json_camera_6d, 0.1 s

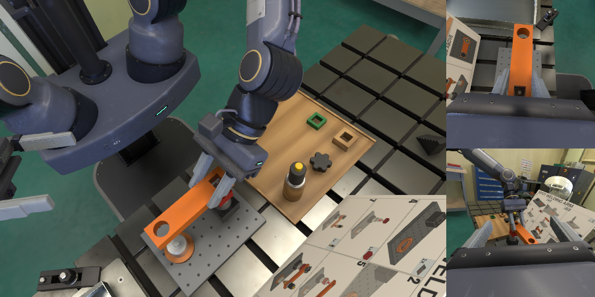R -229 26 410, 99 -14 5, 13 67 -73, 110. L -31 72 515, -43 79 43, -67 -60 44, 40. Camera 625, -10 -52 -85
{"right": {"position": [-0.229, 0.026, 0.410], "rotation": [-0.065, -0.732, -0.678, 0.132, 0.667, -0.733], "gripper": 0.110}, "left": {"position": [-0.031, 0.072, 0.515], "rotation": [-0.610, 0.100, -0.786, -0.666, -0.603, 0.440], "gripper": 0.040}}

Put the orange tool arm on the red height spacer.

{"right": {"position": [-0.229, 0.026, 0.410], "rotation": [-0.065, -0.733, -0.677, 0.132, 0.666, -0.734], "gripper": 0.110}, "left": {"position": [-0.029, 0.076, 0.521], "rotation": [-0.612, 0.090, -0.785, -0.660, -0.605, 0.445], "gripper": 0.000}}
